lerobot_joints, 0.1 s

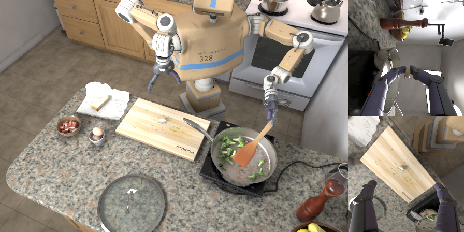R joints 1 146 26 116 -73 58 50, 272 -367 1166, 0 0 -100, 0 100 0, 126, tips 0 -74 146, 0 74 147. L joints 101 20 -122 97 18 -43 -75, 605 10 1099, 85 -53 -9, 10 0 100, 0, tips 0 12 145, 0 -5 145. Torso joints 484. Camera 1095 -649 2011, -59 23 -77, 38 93 -1
{"right_j1.pos": 1.4, "right_j2.pos": 146.2, "right_j3.pos": 25.8, "right_j4.pos": 116.5, "right_j5.pos": -72.7, "right_j6.pos": 58.4, "right_j7.pos": 50.2, "right_grip.pos": 100, "right_thumb_x.pos": 0.0, "right_thumb_y.pos": -74.4, "right_thumb_z.pos": 146.1, "right_index_x.pos": 0.0, "right_index_y.pos": 73.6, "right_index_z.pos": 146.7, "left_j1.pos": 100.9, "left_j2.pos": 20.3, "left_j3.pos": -122.1, "left_j4.pos": 97.3, "left_j5.pos": 18.1, "left_j6.pos": -42.9, "left_j7.pos": -75.4, "left_grip.pos": 0, "left_thumb_x.pos": 0.0, "left_thumb_y.pos": 11.5, "left_thumb_z.pos": 144.8, "left_index_x.pos": 0.0, "left_index_y.pos": -5.3, "left_index_z.pos": 145.1, "t1.pos": 484.5}

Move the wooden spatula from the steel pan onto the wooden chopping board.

{"right_j1.pos": 1.5, "right_j2.pos": 146.4, "right_j3.pos": 25.8, "right_j4.pos": 116.3, "right_j5.pos": -72.8, "right_j6.pos": 58.6, "right_j7.pos": 50.0, "right_grip.pos": 100, "right_thumb_x.pos": 0.0, "right_thumb_y.pos": -74.4, "right_thumb_z.pos": 146.1, "right_index_x.pos": 0.0, "right_index_y.pos": 73.6, "right_index_z.pos": 146.8, "left_j1.pos": 101.5, "left_j2.pos": 20.3, "left_j3.pos": -121.4, "left_j4.pos": 100.3, "left_j5.pos": 23.0, "left_j6.pos": -43.5, "left_j7.pos": -76.7, "left_grip.pos": 0, "left_thumb_x.pos": 0.0, "left_thumb_y.pos": -17.9, "left_thumb_z.pos": 126.8, "left_index_x.pos": 0.0, "left_index_y.pos": 33.1, "left_index_z.pos": 115.0, "t1.pos": 483.5}
